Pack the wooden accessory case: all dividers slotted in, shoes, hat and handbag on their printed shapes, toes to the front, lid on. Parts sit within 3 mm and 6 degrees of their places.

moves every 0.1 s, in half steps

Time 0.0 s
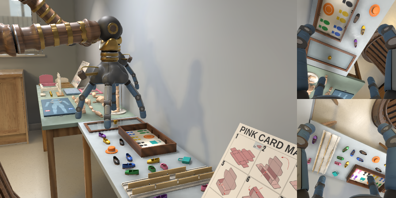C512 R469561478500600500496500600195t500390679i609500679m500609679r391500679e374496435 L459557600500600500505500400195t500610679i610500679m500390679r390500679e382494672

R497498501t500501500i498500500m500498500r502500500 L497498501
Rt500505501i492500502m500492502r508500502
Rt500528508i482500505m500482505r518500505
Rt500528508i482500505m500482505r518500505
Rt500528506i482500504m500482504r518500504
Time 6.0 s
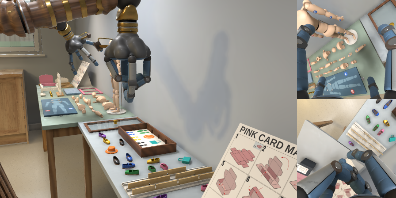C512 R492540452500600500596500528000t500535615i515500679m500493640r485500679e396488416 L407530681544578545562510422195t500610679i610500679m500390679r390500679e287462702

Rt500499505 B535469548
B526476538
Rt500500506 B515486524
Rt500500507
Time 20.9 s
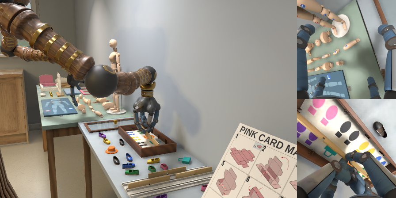C512 R498609578497600507461492592000t500534614i509500677m500492639r491500677e462532475 L404579683538578549570510430195t500610679i610500679m500390679r390500679e282511689

R498504496497500498500
R498506496495500497500
R498506499495500497500
R497506501497500498500
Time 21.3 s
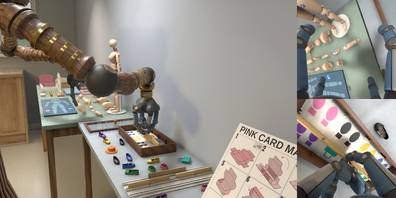C512 R498610577498600504461495592000t500534615i509501677m500492639r491501677e462532477 L404579683538578549570510430195t500610679i610500679m500390679r390500679e282511689

R497504501497500498500
R498502499497500498500
R498502499
R497502498
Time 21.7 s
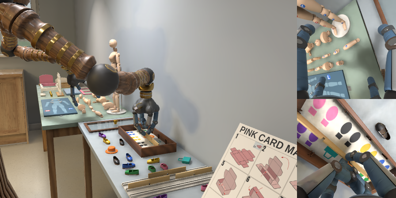C512 R498611578500600502461498592000t500534614i509500677m500492639r491500677e462532479 L404579683538578549570510430195t500610679i610500679m500390679r390500679e282511689

hold
R498500496
R496500495
hold
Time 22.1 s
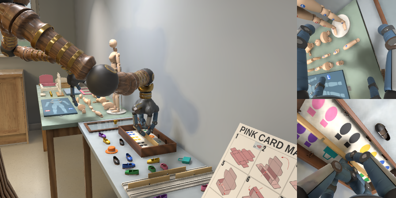C512 R497612578499600502461498592000t500534615i509500677m500492639r491500677e462532478 L404579683538578549570510430195t500610679i610500679m500390679r390500679e282511689

R497500498
R497500498
hold
R498500496
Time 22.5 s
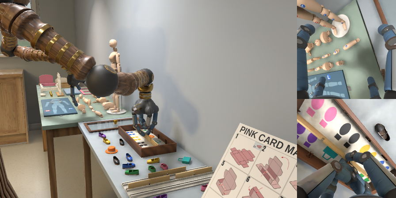C512 R497612578500600502461498592000t500534614i509500677m500492639r491500677e462532478 L404579683538578549570510430195t500610679i610500679m500390679r390500679e282511689

hold
R499500497
R501502498
R500500500498500499500
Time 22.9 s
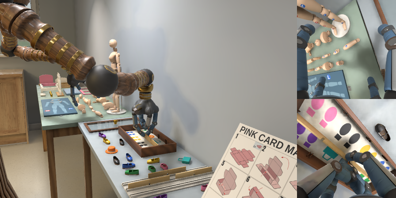C512 R497613577499600502461498592000t500534615i509500677m500492639r491500677e462532478 L404579683538578549570510430195t500610679i610500679m500390679r390500679e282511689

hold
R501498498500500500500
hold
hold
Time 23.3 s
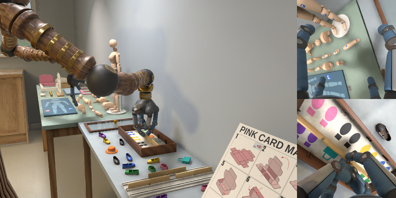C512 R497613578500600501461499592000t500534615i509500677m500492639r491500677e462532479 L404579683538578549570510430195t500610679i610500679m500390679r390500679e282511689

R499504497499500502500
R499508497498500503500
R498510499
R498508499498500499500
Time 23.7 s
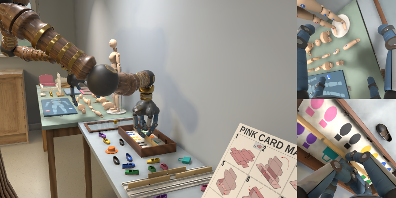C512 R497614578498600500461499592000t500535614i509500677m500492638r491500677e462532480 L404579683538578549570510430195t500610679i610500679m500390679r390500679e282511689

R498508496e505496508
R498506496
R499502497
hold
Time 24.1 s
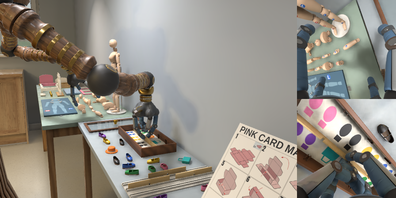C512 R497616578499600500461500592000t500534614i509500677m500492639r491500677e462532481 L404579683538578549570510430195t500610679i610500679m500390679r390500679e282511689

hold
Rt500500507i507500501m500492488r493500501
hold
Ri507500501r493500501
Ri506500501r494500501
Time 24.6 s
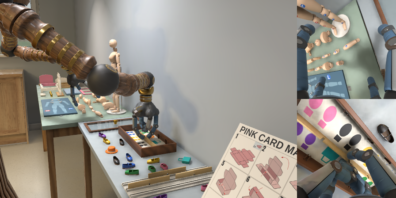C512 R497616578499600500461500592000t500535615i516500678m500492639r484500678e462532481 L404579683538578549570510430195t500610679i610500679m500390679r390500679e282511689

Ri501500501r499500501
Rt500499506i499500501r501500501
Rt500499505m500492488
Ri498500500r502500500
Rt500500506
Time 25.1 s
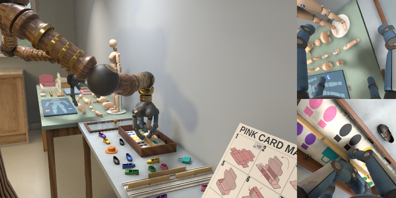C512 R497616578499600500461500592000t500534614i515500679m500492639r485500679e462532481 L404579683538578549570510430195t500610679i610500679m500390679r390500679e282511689

Rt500500507
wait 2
R499496497
R499492497
R499482497t500499505
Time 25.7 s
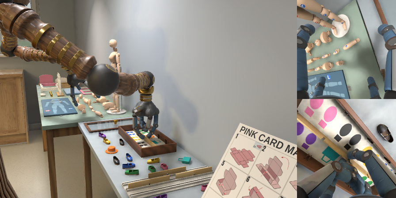C512 R497615578499600500461500592000t500535615i515500679m500492639r485500679e462532480 L404579683538578549570510430195t500610679i610500679m500390679r390500679e282511689

R500470496
R509464482500506500500
R519464465500516500500t500500506
R536474440501528498500t500500507
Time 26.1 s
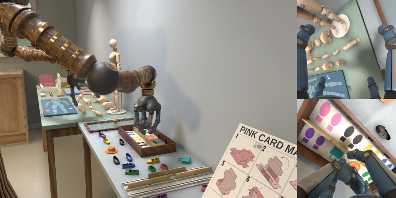C512 R500608572499600500469500595000t500535614i515500679m500492639r485500679e463530477 L404579683538578549570510430195t500610679i610500679m500390679r390500679e282511689

R548484417501540498500e490502443
R559492398502550497500e484506434
R567496389502556497500e476510434
R567500384502560497500e473512440
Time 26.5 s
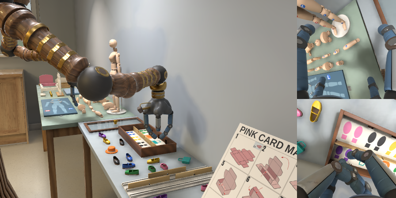C512 R514606550502600502509498600000t500535615i515500679m500492639r485500679e459532462 L404579683538578549570510430195t500610679i610500679m500390679r390500679e282511689

R568500382502562497500t500499505e475512445
R570500384502560497500e475510452
R570500384503560495500e476508458
R569500385505560496500t500500506e479504464
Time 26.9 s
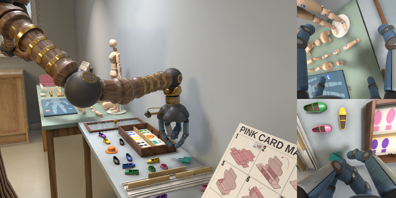C512 R530607524505600503553495585000t500534614i515500679m500492639r485500679e453535450 L404579683538578549570510430195t500610679i610500679m500390679r390500679e282511689

R567502384505560496500t500500507e484502469
R567502384504558498500e489498475
R565502388504556498500e494496482
R558502404505548496500e498494487
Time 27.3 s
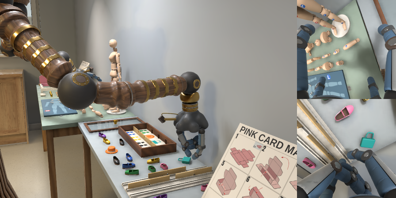C512 R543607502507600504581492558000t500535614i515500679m500492639r485500679e450535444 L404579683538578549570510430195t500610679i610500679m500390679r390500679e282511689

R545506422502538497500e501494491
R529506448501524498500t500499505e503496499
R517506473501512498500e503496502
R506502490499506497500
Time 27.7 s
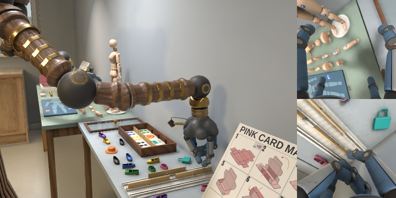C512 R551609489509600505591490539000t500534614i515500679m500492639r485500679e450534443 L404579683538578550570510430195t500610679i610500679m500390679r390500679e282511689

Rt500500506
Rt500500507
hold
hold
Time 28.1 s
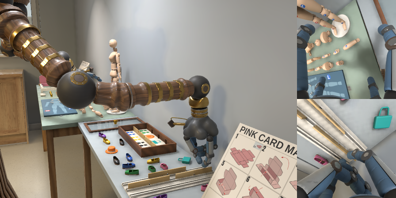C512 R551609489510599504592490539000t500535614i515500679m500492639r485500679e450534442 L404579683538578550570510430195t500610679i610500679m500390679r390500679e282511689

hold
hold
R497498501t500499505
hold
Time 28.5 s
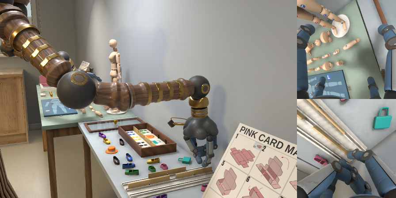C512 R551609489510599504592490539000t500534614i515500679m500492639r485500679e450534442 L404579683538578550570510430195t500610679i610500679m500390679r390500679e282511689

hold
Rt500500506
Rt500500507
R498502499
R498508499
R497516501
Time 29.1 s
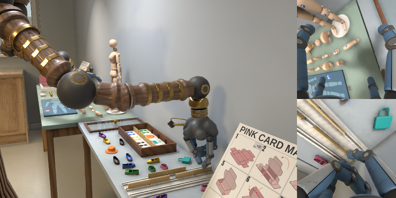C512 R551610489510599504592490539000t500535614i515500679m500492639r485500679e450534443 L404579683538578550570510430195t500610679i610500679m500390679r390500679e282511689

R498522499
R498524499t500499505
R498518499
R497514498
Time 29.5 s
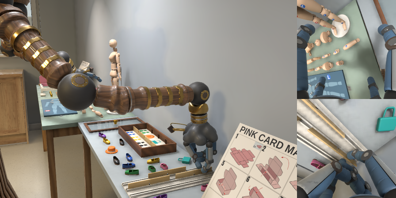C512 R551615490509599504592490539000t500534614i515500679m500492639r485500679e449535444 L404579683538578550570510430195t500610679i610500679m500390679r390500679e282511689

R499508497t500500506
R499504497t500500507
R498500499
hold
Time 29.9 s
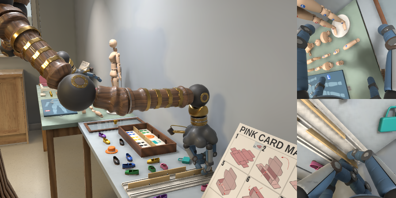C512 R551617489510599504592490539000t500535614i515500679m500492639r485500679e449536445 L404579683538578550570510430195t500610679i610500679m500390679r390500679e282511689

hold
hold
Rt500499506i489500496r511500496
Rt500499505
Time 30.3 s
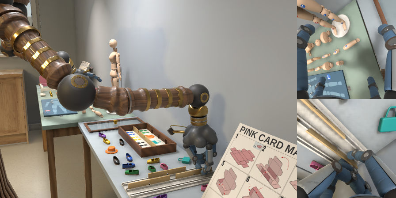C512 R551617489510599504592490539000t500535615i513500678m500492639r487500678e449536445 L404579683538578550570510430195t500610679i610500679m500390679r390500679e282511689

Ri490500496r510500496
Rt500500506i488500494r512500494
Rt500500507i485500491r514500491
Ri485500490r515500490
Ri485499490
Rr515499490
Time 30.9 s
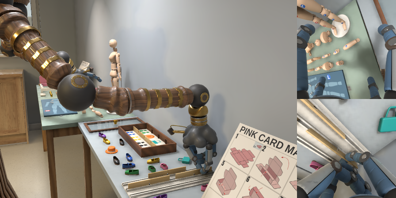C512 R551617489510599504592490539000t500535614i509500677m500492639r491500677e449536445 L404579683538578550570510430195t500610679i610500679m500390679r390500679e282511689

Ri485499490
hold
hold
R498494499
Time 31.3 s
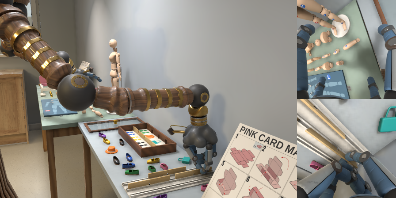C512 R551617489510599504592490539000t500535615i509499677m500492639r491499677e449536445 L404579683538578550570510430195t500610679i610500679m500390679r390500679e282511689

R498488499
R498478499
R498470499
R498468499
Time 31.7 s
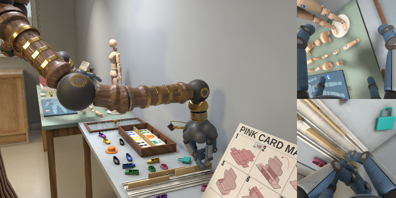C512 R551612489510599504592489539000t500535614i509499677m500492639r491499677e449535444 L404579683538578550570510430195t500610679i610500679m500390679r390500679e282511689

R498474499
R498486499
hold
hold
R496494502
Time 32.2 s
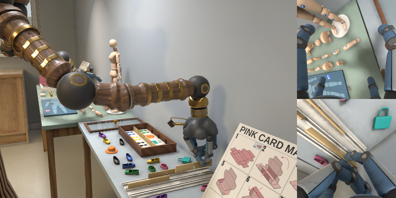C512 R551609489510599504592490539000t500535615i509499677m500492639r491499677e449534443 L404579683538578550570510430195t500610679i610500679m500390679r390500679e282511689

R493490508
R487488522e503496502
R478488540
R467488562
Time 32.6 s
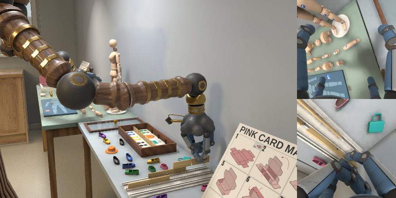C512 R548607495510599504592489539000t500535614i509499677m500492639r491499677e449535443 L404579683538578550570510430195t500610679i610500679m500390679r390500679e282511689

R457492579
R452492588e501516526
R451494592e503514530
R450494594e503514537
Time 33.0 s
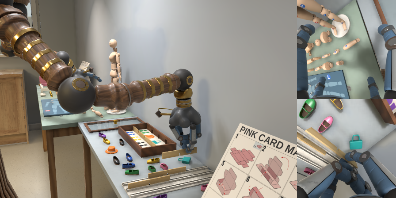C512 R539605514510599504592489539000t500535615i509499677m500492639r491499677e448539448 L404579683538578550570510430195t500610679i610500679m500390679r390500679e282511689

R450496594e504514540
R448496595e506512541
R448496595e506510544
R450494594e509508547
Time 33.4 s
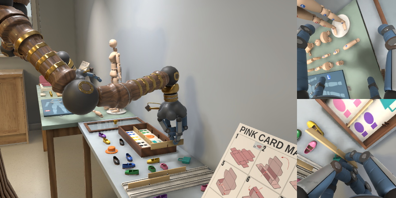C512 R528605535510599504592489538000t500535615i509499677m500492639r491499677e449542457 L404579683538578550570510430195t500610679i610500679m500390679r390500679e282511689

R450494594e510506550
R449494593e508506552
R449496593e509504555
R449496593e510502557
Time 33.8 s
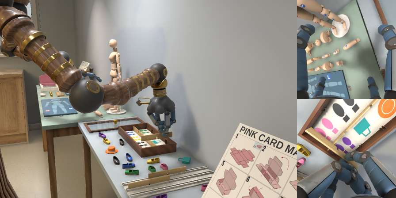C512 R518604554510599504592490538000t500535615i509499677m500492639r491499677e451543469 L404579683538578550571510430195t500610679i610500679m500390679r390500679e282511689

R451494592e511500560
R455496587e509498559
R458500577e506498555
R466504561503500499500e504498544
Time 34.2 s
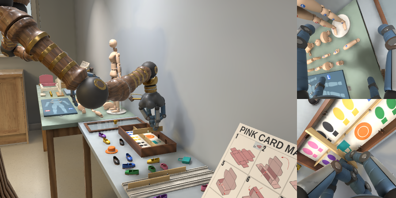C512 R507603577510599503592490538000t500535615i509499677m500492639r491499677e453543481 L404579683538578550571510430195t500610679i610500679m500390679r390500679e282511689

R474508543
R487508522
R494508506
hold
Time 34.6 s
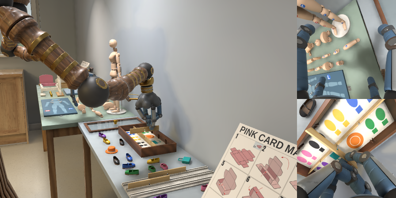C512 R504605583510599504592489538000t500535615i509499677m500492639r491499677e453543486 L404579683538578550570510430195t500610679i610500679m500390679r390500679e282511689

hold
hold
R498498499
hold
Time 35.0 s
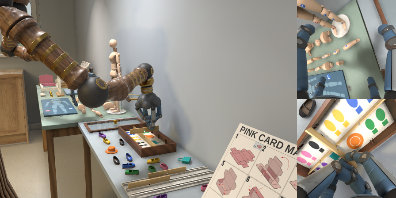C512 R504606583510599504592489538000t500535615i509499677m500492639r491499677e452544486 L404579683538578549570510430195t500610679i610500679m500390679r390500679e282511689

R499500497501500498500
R499502497502500497500
R498506496
R498506496501500498500
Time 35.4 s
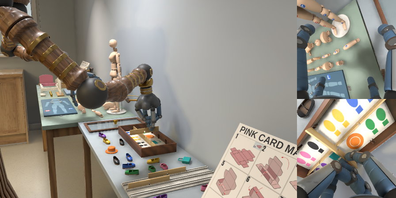C512 R504607583511599505592488538000t500535615i509499677m500492639r491499677e452544485 L404579683538578549570510430195t500610679i610500679m500390679r390500679e282511689

R499504497
R498504496
R498506496
R498506499499500502500
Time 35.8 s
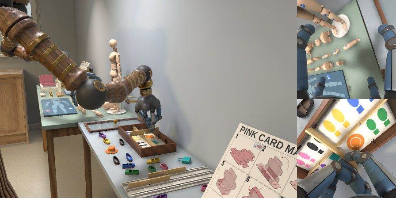C512 R503608583512599505591487538000t500535615i509499677m500492639r491499677e451545485 L404579683538578549570510430195t500610679i610500679m500390679r390500679e282511689

R500506500500500504500
R501506498500500504500
R499504497
R498504496
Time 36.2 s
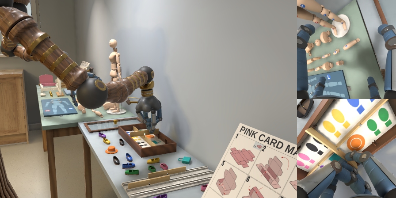C512 R504610583509599505592490538000t500535614i509499677m500492639r491499677e451545486 L404579683538578549570510430195t500610679i610500679m500390679r390500679e282511689

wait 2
R498498499
hold
R498498499501500498500
R497498498500500496500
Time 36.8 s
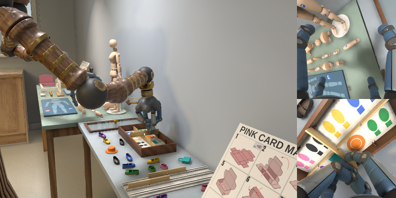C512 R504610583510599505592489538000t500535615i509499677m500492639r491499677e451545486 L404579683538578549570510430195t500610679i610500679m500390679r390500679e282511689

R498498496500500496500
R498498496500500496500
R500500496
R500500496
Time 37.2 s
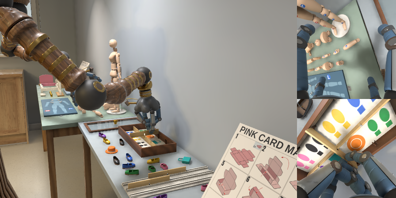C512 R503610583512599505591487538000t500535614i509499677m500492639r491499677e450546485 L404579683538578549570510430195t500610679i610500679m500390679r390500679e282511689

hold
R500500496
R500500496499500502500
R500500496
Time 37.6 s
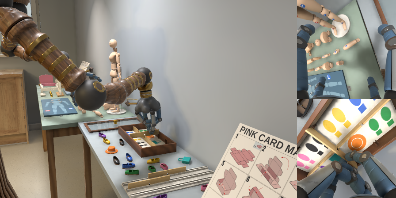C512 R504610583512599504591487538000t500535615i509499677m500492639r491499677e450546485 L404579683538578549570510430195t500610679i610500679m500390679r390500679e282511689

R501500498501500503500
R500502500501500503500
R497500501499500502500
R497500501
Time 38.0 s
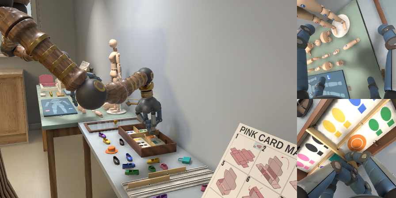C512 R504611583510599504592489538000t500535614i509499677m500492639r491499677e451545486 L404579683538578549570510430195t500610679i610500679m500390679r390500679e282511689

R497500501
R497500501
hold
hold
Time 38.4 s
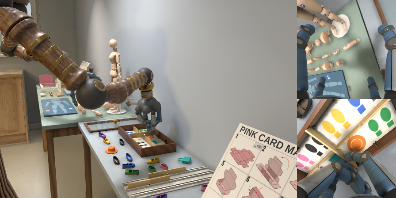C512 R504611583510599504592489538000t500535615i509499677m500492639r491499677e451545487 L404579683538578549570510430195t500610679i610500679m500390679r390500679e282511689

hold
hold
R500500496
hold
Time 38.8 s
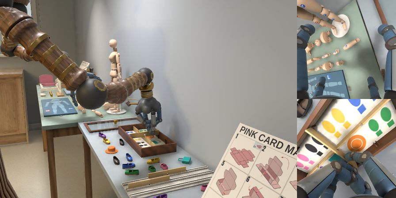C512 R504611583510599504592489539000t500535614i509499677m500492639r491499677e451545486 L404579683538578549570510430195t500610679i610500679m500390679r390500679e282511689

hold
hold
hold
R498498496
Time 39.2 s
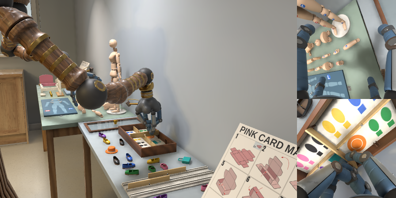C512 R504611583510599504592489539000t500535615i509499677m500492639r491499677e451545486 L404579683538578549570510430195t500610679i610500679m500390679r390500679e282511689

R499498495
hold
hold
hold
R499500497
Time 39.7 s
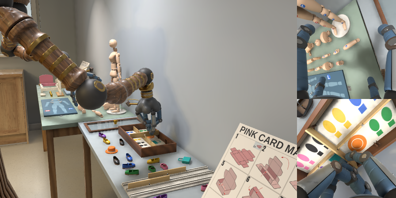C512 R504611583510599504592489539000t500535614i509499677m500492639r491499677e451545486 L404579683538578549570510430195t500610679i610500679m500390679r390500679e282511689

R499504497502500501500
hold
R499504497
R498504499
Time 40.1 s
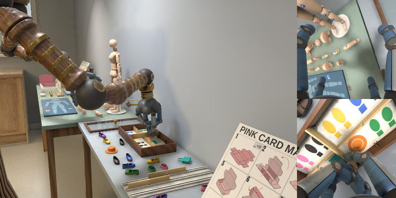C512 R504612583509599505592489538000t500535615i509499677m500492639r491499677e450546486 L404579683538578549570510430195t500610679i610500679m500390679r390500679e282511689

hold
R499500497
R499502497
R498504496
